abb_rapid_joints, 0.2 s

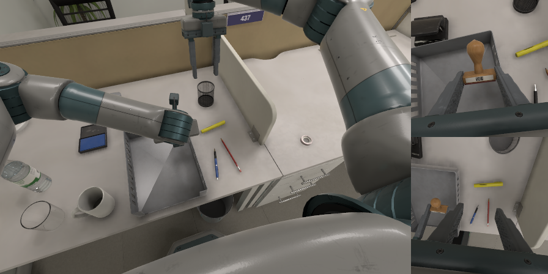R joints 92 31 -87 78 -77 102 -128, 648 -196 273, -25 4 -97, -6 -100 -3, 64. L joints 86 8 -110 120 -134 89 -65, 532 -44 122, 54 -2 -84, -6 -100 -2, 61. Torso joints 716. Camera 125 -24 679, 54 -18 -82, -31 -95 0
T_ROB_R: MoveAbsJ [92.4,30.7,-86.8,78.1,-76.7,102.3,-127.8], vmax, fine, tool0;
T_ROB_R: g_MoveTo 63.9;
T_ROB_L: MoveAbsJ [85.6,7.8,-109.7,120.3,-134.3,89.4,-64.6], vmax, fine, tool0;
T_ROB_L: g_MoveTo 60.8;
Set_torso [715.6];

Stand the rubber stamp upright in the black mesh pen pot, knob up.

T_ROB_R: MoveAbsJ [90.8,25.0,-86.8,72.7,-74.4,102.8,-126.0], vmax, fine, tool0;
T_ROB_L: MoveAbsJ [86.4,2.6,-112.5,117.7,-143.2,93.3,-62.2], vmax, fine, tool0;
T_ROB_L: g_MoveTo 50.8;
